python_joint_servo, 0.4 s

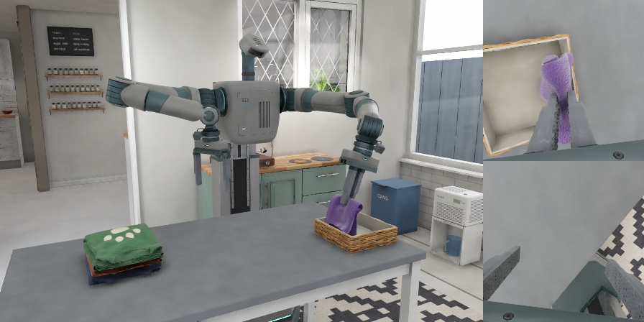R joints 112 67 -123 134 -92 75 -53, 430 -345 162, 0 0 -100, -89 -45 0, 128. L joints 90 9 -104 50 115 -67 34, 775 2 138, -1 -32 -95, -3 -95 33, 13. Torso joints 713. Base. Camera 1744 -845 517, -89 42 -19, 43 90 -1
right.servo_j([1.958, 1.171, -2.146, 2.331, -1.613, 1.309, -0.920])
right.gripper.move(0.128)
left.servo_j([1.569, 0.161, -1.822, 0.876, 2.011, -1.177, 0.586])
left.gripper.move(0.013)
torso.move(0.713)
base.move(0.000, 0.000, 0.000)

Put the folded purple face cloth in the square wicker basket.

right.servo_j([1.955, 1.171, -2.147, 2.330, -1.617, 1.306, -0.919])
left.servo_j([1.560, 0.114, -1.847, 0.837, 1.982, -1.185, 0.604])
left.gripper.move(0.008)
torso.move(0.714)
